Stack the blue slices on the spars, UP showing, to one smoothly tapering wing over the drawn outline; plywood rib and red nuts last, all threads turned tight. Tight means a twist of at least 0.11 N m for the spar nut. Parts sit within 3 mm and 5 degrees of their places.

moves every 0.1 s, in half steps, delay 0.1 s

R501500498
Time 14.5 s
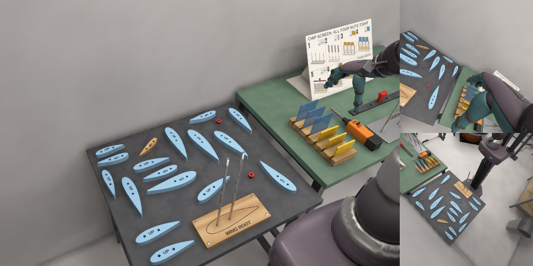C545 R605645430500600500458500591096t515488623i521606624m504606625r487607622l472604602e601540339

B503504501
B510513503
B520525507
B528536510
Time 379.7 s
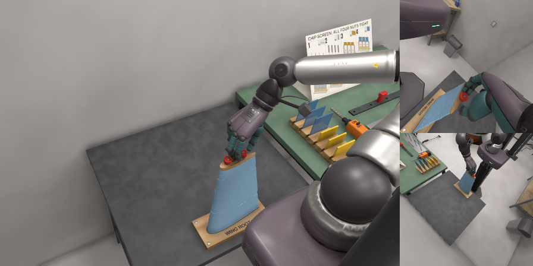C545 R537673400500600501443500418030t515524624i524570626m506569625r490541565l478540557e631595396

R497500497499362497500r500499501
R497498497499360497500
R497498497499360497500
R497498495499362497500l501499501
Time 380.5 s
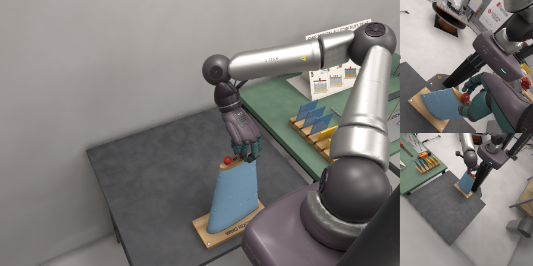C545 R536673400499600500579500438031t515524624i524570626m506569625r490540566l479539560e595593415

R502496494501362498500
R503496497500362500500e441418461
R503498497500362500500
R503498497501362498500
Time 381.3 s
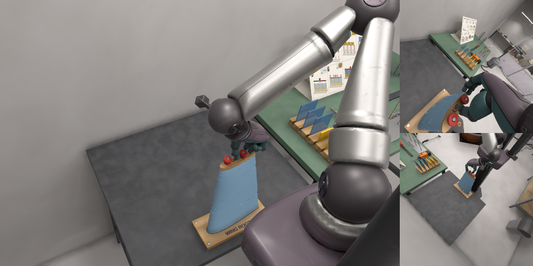C545 R536673400500600500550500587031t515524624i524570626m506569625r490540566l479539560e589572404

R503498497500364500500e639494443
R503498497500362500500
R501498496500364500500
R503498497499366502500e674520377
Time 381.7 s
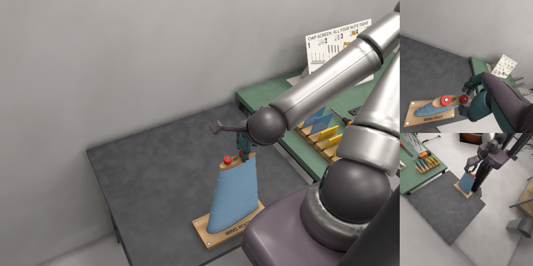C545 R536673400502600499473501596031t515524624i524570626m506569625r490540566l479539560e614571393

R503498497501378503500
R503498499501394504500
R500498500501408504500e522454410
R499496502499426504500e481438432
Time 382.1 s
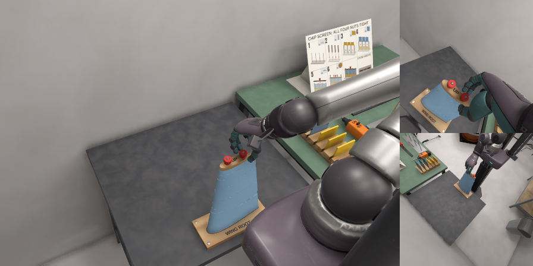C545 R537673399502600500426502567031t515524624i524570626m506569625r490540566l479539560e630570375

R499496504499446504500
R497494508501468504500
Re491486490
hold
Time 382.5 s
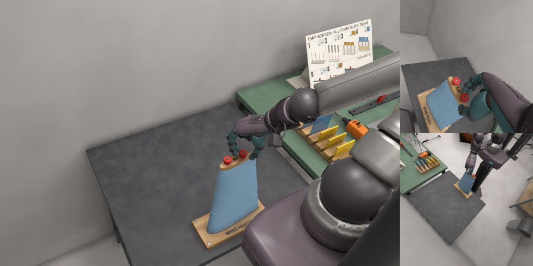C545 R537673399501600500411501546031t515524624i524570626m506569625r490540566l479539560e625562369

hold
hold
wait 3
Rt500504500i500494500m500495500
R499500497499500502500
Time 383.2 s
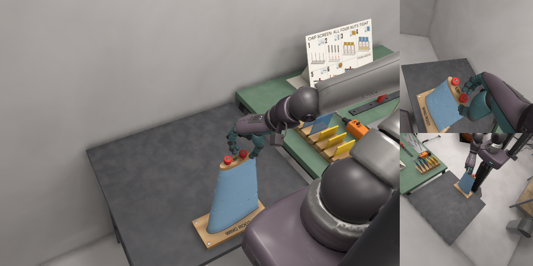C545 R537672400501600500411500546030t515524624i524569626m506569625r490540566l479539560e625562369

R497500497i500494500m500495500
Rt500503501i500494500m500495500
Rt500503501i500494500m500495500
R500500500t500504500i500494500m500495500
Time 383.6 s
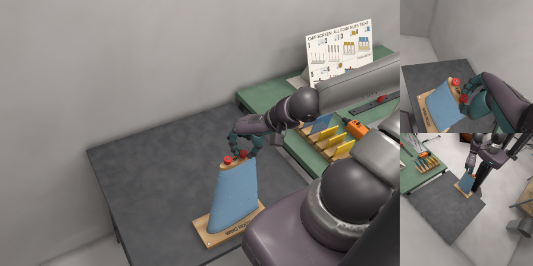C545 R536673399500600500411500546019t515528625i524561626m506563626r490540566l479539560e625563370

Rt500501500i500494500m500494500
Rt500505499i499497499m500498499
R501502498498514499500t501514496i498494497m500495497r500501498l500501498
R503502497499536497500t502522493i498490496m499492495r500500497l501500497
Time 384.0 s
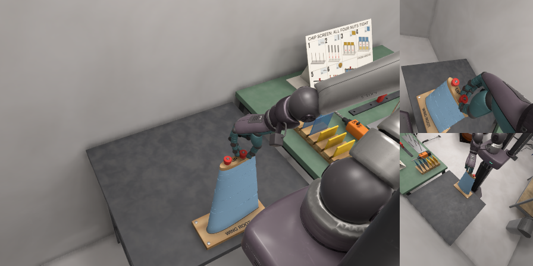C545 R536673400500600500411500546015t515529625i524558626m506559626r490540566l479539560e625563370

R501500496501566498500t502524491i498489495m499490495
R500500500502594501500i498489496r500500497l501500497
R499498502502614501500t504521493r500500497
R499498502502622501500l500500498
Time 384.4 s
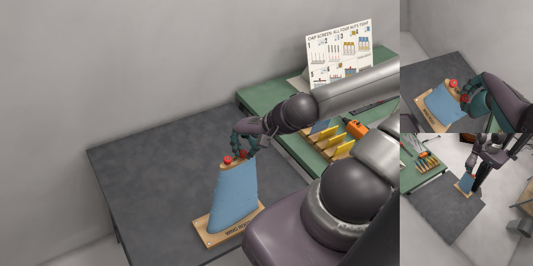C545 R536673399500600498442502582011t513533624i525559625m505559625r490540562l479539556e628572380

R497498501502624501500r500500497l500500498
R497498501503624499500
R500498500503624499500m500491496r500501497l500501498
R500498500501624498500
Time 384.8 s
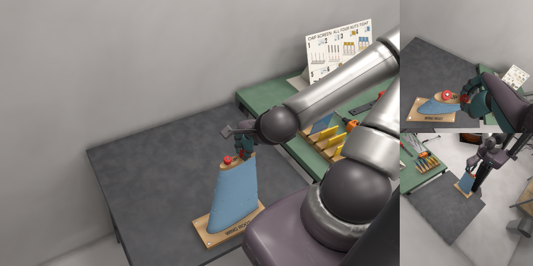C545 R536673399499600499501501600011t512532624i524557625m505559625r490540559l479540554e604569397

R500498500501624498500
R500498500501624498500r499501499l500501498
R500498500499624497500
R501498498499624497500
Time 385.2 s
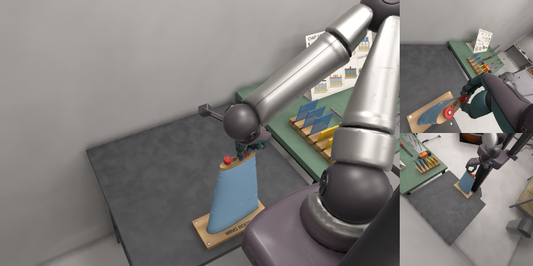C545 R536673400498600500566501575011t512532624i524557625m505559625r490541557l479541552e586570403

R501498498498624499500r500501499l500501499
R499498497498624499500
R499498497500626500500
R499498497498626499500
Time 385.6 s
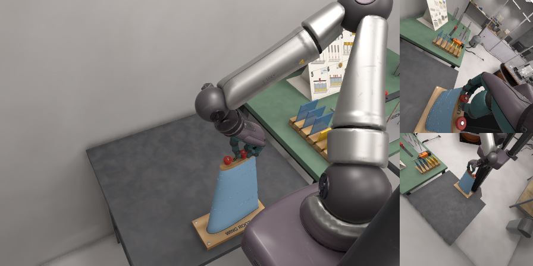C545 R536673399499600501600501504011t512533624i524558625m505560625r490542556l478542551e581572406

R501500498498624499500
R501500498497624501500
R501498498499616502500
R499498497500590500500
